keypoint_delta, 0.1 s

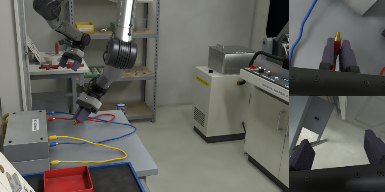R -403 471 1851, -38 81 -45, -77 0 64, 94. L -262 576 1375, -48 71 -51, -73 0 69, 14. Base. Camera 666, 1 32 95, 100 -3 0

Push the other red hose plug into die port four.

R500500500 L501481481493500513468500527 B500500500
